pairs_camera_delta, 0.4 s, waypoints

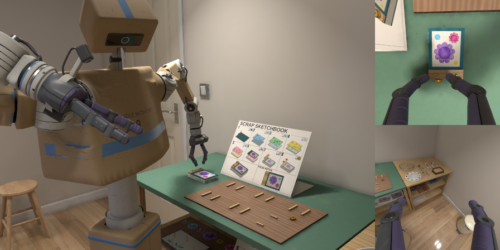R -95 11 525, 87 50 4, 1 6 -100, 126, tips 0 -74 146, 0 74 147. L 63 194 1681, 13 99 8, -76 15 -63, 32, tips 0 25 146, 0 -24 147. Base. Camera 597, -3 -98 -20

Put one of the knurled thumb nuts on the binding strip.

R: position x=+4 y=+2 z=-2 rotation rx=+0.2 ry=-0.1 rz=+0.2 | L: position x=+3 y=+0 z=-2 rotation rx=+0.1 ry=+0.0 rz=+0.2 grip=-1 thumb thumb_x=+0 thumb_y=+0 thumb_z=+0 index index_x=+0 index_y=+0 index_z=+0 | base forward=-29 left=+14 turn_left=+0.1
